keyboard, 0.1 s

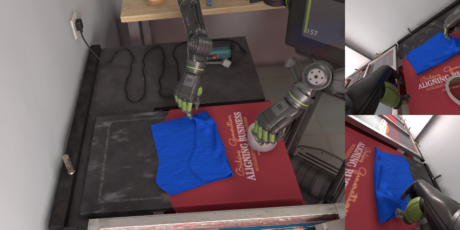R -4 898 1018, 1 100 2, -49 2 -87, 16, tips 15 25 124, 15 68 125, 6 43 75, -10 40 66, -22 39 60. L 197 782 754, 1 100 0, 97 -1 26, 18, tips 15 -24 125, 15 -70 125, 7 -43 74, -10 -40 66, -22 -39 59. Camera 946, -6 66 74, 100 8 0

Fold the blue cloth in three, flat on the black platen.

R> f2 s1
